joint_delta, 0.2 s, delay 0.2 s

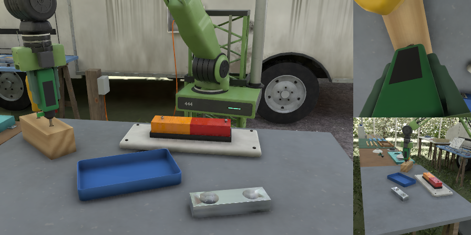R joints 18 34 94 1 51 98, 837 -249 141, 0 1 -100, -90 44 0, 41. Torso joints 571. Base. Camera 1455 323 383, -88 -31 -35, -33 94 -1

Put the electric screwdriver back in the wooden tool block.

R501500501502498499528 B500500500
